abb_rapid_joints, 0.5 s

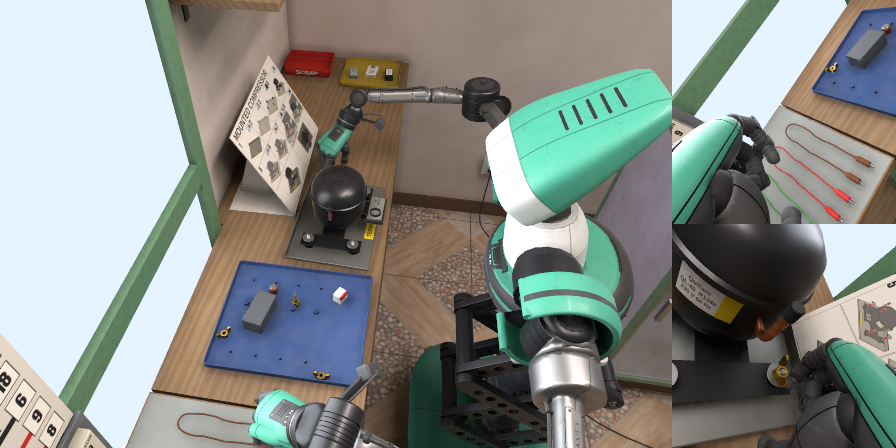R joints 83 79 -76 83 118 -62 -57, 532 -417 862, 1 0 -100, 62 79 1, 32, tips 15 16 124, 13 82 125, 6 44 74, -10 40 66, -21 39 59. L joints 108 90 -76 100 105 -74 -17, 491 417 1035, 1 0 -100, -87 49 -1, 27, tips 16 -18 106, 17 -76 107, 6 -43 74, -10 -40 66, -21 -39 59. Torso joints 192. Base. Camera 375 719 1848, 9 -68 -73, -99 -14 0
T_ROB_R: MoveAbsJ [82.5,79.1,-76.0,83.4,117.7,-61.6,-57.0], vmax, fine, tool0;
T_ROB_R: g_MoveTo 31.7;
T_ROB_R: Set_thumb [15.5,16.2,124.2];
T_ROB_R: Set_index [13.1,81.9,125.2];
T_ROB_R: Set_middle [6.0,43.8,73.9];
T_ROB_R: Set_ring [-9.8,40.3,65.6];
T_ROB_R: Set_little [-21.0,38.8,59.3];
T_ROB_L: MoveAbsJ [107.9,89.6,-76.3,100.2,104.9,-74.2,-17.4], vmax, fine, tool0;
T_ROB_L: g_MoveTo 26.7;
T_ROB_L: Set_thumb [16.5,-17.9,106.5];
T_ROB_L: Set_index [16.6,-75.8,107.4];
T_ROB_L: Set_middle [6.2,-43.3,74.0];
T_ROB_L: Set_ring [-10.0,-40.3,65.7];
T_ROB_L: Set_little [-21.2,-38.5,59.5];
Set_torso [191.6];
Set_base [0.0,0.0,0.0];

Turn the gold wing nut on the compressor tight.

T_ROB_R: MoveAbsJ [82.0,81.0,-76.1,86.2,118.3,-62.1,-57.6], vmax, fine, tool0;
T_ROB_R: g_MoveTo 15.9;
T_ROB_R: Set_thumb [15.5,16.1,124.2];
T_ROB_R: Set_index [20.0,48.6,117.8];
T_ROB_R: Set_middle [5.8,44.0,73.6];
T_ROB_R: Set_ring [-9.9,40.2,65.4];
T_ROB_R: Set_little [-21.4,39.0,58.9];
T_ROB_L: MoveAbsJ [108.1,90.4,-76.2,100.9,105.2,-74.3,-17.5], vmax, fine, tool0;
T_ROB_L: Set_thumb [16.1,-17.4,106.9];
T_ROB_L: Set_index [16.7,-75.0,107.3];
T_ROB_L: Set_middle [6.2,-43.2,73.5];
T_ROB_L: Set_ring [-10.1,-40.3,65.3];
T_ROB_L: Set_little [-20.5,-38.7,58.8];
Set_base [0.3,-0.2,0.0];
